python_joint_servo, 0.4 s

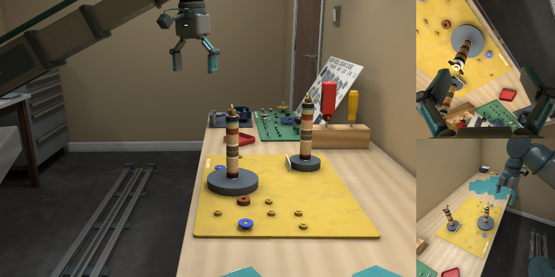R joints 20 114 125 125 0 -114 123, 659 -220 311, 0 0 -100, -61 79 -1, 96. Torso joints 554. Base. Camera 448 -1092 424, 25 92 -30, 96 -27 -3
arm.servo_j([0.346, 1.998, 0.125, 0.125, -0.003, -1.993, 2.141])
arm.gripper.move(0.096)
torso.move(0.554)
base.move(0.000, 0.000, 0.000)

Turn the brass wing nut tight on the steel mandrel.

finish()
